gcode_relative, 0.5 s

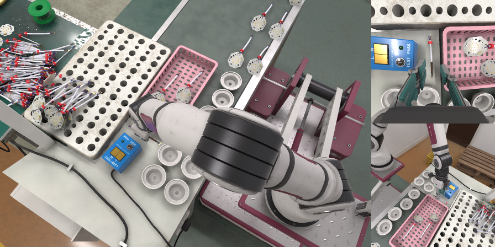R 368 -492 811, -9 -21 -97, -100 6 8, 33. Camera 589 -210 1660, -33 -20 -92, -51 86 0

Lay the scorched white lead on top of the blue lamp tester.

G91 G1 X-3.8 Y-17.8 Z-6.2 A-1.5 B-3.7 C2.4 S33.3
